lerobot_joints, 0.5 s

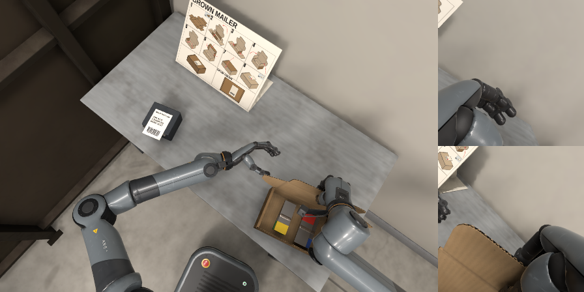R joints 69 63 -57 128 56 -88 77, 552 -91 1059, 1 -1 -100, 100 0 1, 1, tips 17 34 124, 24 52 125, 6 52 125, -13 52 121. L joints 35 66 -45 109 133 -9 20, 600 72 981, 0 -98 -18, -100 0 -2, 62, tips 17 -7 124, 27 -86 124, 6 -87 124, -16 -86 121. Torso joints 627. Base. Camera 322 142 1827, 29 12 -95, 43 -90 1
{"right_j1.pos": 69.0, "right_j2.pos": 62.9, "right_j3.pos": -56.8, "right_j4.pos": 127.6, "right_j5.pos": 55.9, "right_j6.pos": -88.0, "right_j7.pos": 76.9, "right_grip.pos": 1, "right_thumb_x.pos": 17.0, "right_thumb_y.pos": 34.4, "right_thumb_z.pos": 123.9, "right_index_x.pos": 23.9, "right_index_y.pos": 52.1, "right_index_z.pos": 125.0, "right_middle_x.pos": 5.6, "right_middle_y.pos": 51.9, "right_middle_z.pos": 124.8, "right_ring_x.pos": -13.0, "right_ring_y.pos": 51.6, "right_ring_z.pos": 120.8, "left_j1.pos": 34.5, "left_j2.pos": 65.6, "left_j3.pos": -44.7, "left_j4.pos": 109.4, "left_j5.pos": 132.6, "left_j6.pos": -8.9, "left_j7.pos": 19.5, "left_grip.pos": 65, "left_thumb_x.pos": 16.9, "left_thumb_y.pos": -7.5, "left_thumb_z.pos": 123.7, "left_index_x.pos": 27.1, "left_index_y.pos": -85.8, "left_index_z.pos": 124.4, "left_middle_x.pos": 5.6, "left_middle_y.pos": -86.6, "left_middle_z.pos": 124.5, "left_ring_x.pos": -16.1, "left_ring_y.pos": -86.3, "left_ring_z.pos": 121.0, "t1.pos": 627.0, "forward.pos": 0.0, "left.pos": 0.0, "turn_left.pos": 0.0}

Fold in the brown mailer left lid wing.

{"right_j1.pos": 68.6, "right_j2.pos": 63.1, "right_j3.pos": -56.9, "right_j4.pos": 127.7, "right_j5.pos": 55.6, "right_j6.pos": -87.7, "right_j7.pos": 76.9, "right_grip.pos": 0, "right_thumb_x.pos": 22.4, "right_thumb_y.pos": 73.9, "right_thumb_z.pos": 102.9, "right_index_x.pos": 21.8, "right_index_y.pos": 30.1, "right_index_z.pos": 113.4, "right_middle_x.pos": 5.6, "right_middle_y.pos": 38.4, "right_middle_z.pos": 118.1, "right_ring_x.pos": -12.9, "right_ring_y.pos": 45.9, "right_ring_z.pos": 118.6, "left_j1.pos": 38.7, "left_j2.pos": 72.0, "left_j3.pos": -53.8, "left_j4.pos": 120.0, "left_j5.pos": 134.1, "left_j6.pos": 1.9, "left_j7.pos": 21.3, "left_grip.pos": 66, "left_thumb_x.pos": 16.9, "left_thumb_y.pos": -6.3, "left_thumb_z.pos": 123.7, "left_index_x.pos": 27.2, "left_index_y.pos": -85.5, "left_index_z.pos": 124.4, "left_middle_x.pos": 5.6, "left_middle_y.pos": -86.5, "left_middle_z.pos": 124.5, "left_ring_x.pos": -16.4, "left_ring_y.pos": -86.1, "left_ring_z.pos": 121.0, "t1.pos": 627.0, "forward.pos": 0.0, "left.pos": 0.0, "turn_left.pos": 0.0}
